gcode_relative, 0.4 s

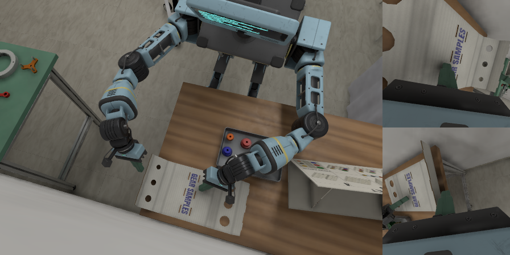R 762 -212 851, 31 37 -88, 7 -93 -36, 0. L 744 29 797, 39 -51 -77, 5 -82 57, 0. Base. Camera 887 71 1792, -34 -16 -93, -34 94 -3

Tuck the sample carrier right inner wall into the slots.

T1 G91 G1 X-1.0 Y14.1 Z-46.9 A7.0 B0.7 C0.1 S0.2
T2 G91 G1 X0.0 Y0.0 Z0.0 A0.0 B0.0 C0.0 S0.1
